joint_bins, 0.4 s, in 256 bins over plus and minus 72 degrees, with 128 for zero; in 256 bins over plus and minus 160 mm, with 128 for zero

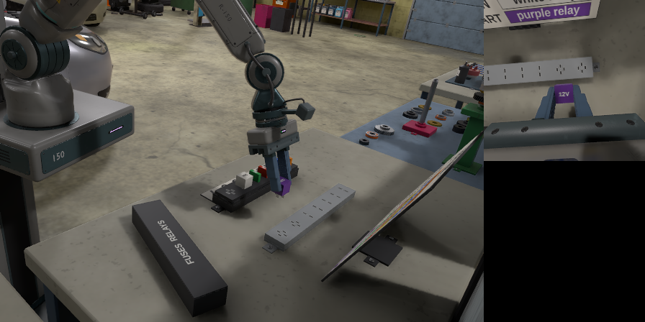R joints -3 38 4 100 -24 25 43, 662 32 99, 35 -10 -93, -29 -96 0, 27. Torso joints 589. Camera 826 -680 493, -30 85 -44, 91 39 12

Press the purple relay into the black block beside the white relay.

114 114 116 158 123 113 141 0 128
